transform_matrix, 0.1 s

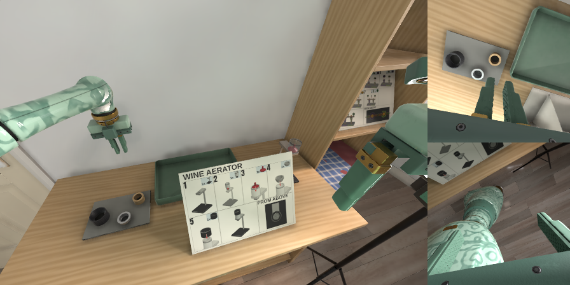R 236 -227 483, 1 0 -100, 0 -100 0, 110. L 564 328 285, -1 2 -100, 33 -94 -2, 14. Base. Camera 122 -1 666, 78 -1 -62, -1 -100 0
right matrix: 1.000 0.000 0.005 0.236 0.000 -1.000 0.000 -0.227 0.005 0.000 -1.000 0.483; gripper: 0.110
left matrix: 0.945 0.328 -0.007 0.564 0.328 -0.945 0.017 0.328 -0.002 -0.018 -1.000 0.285; gripper: 0.014
base: 0.000 0.000 0.000

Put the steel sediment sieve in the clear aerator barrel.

left matrix: 0.945 0.327 -0.007 0.547 0.328 -0.945 0.017 0.331 -0.001 -0.018 -1.000 0.257; gripper: 0.030
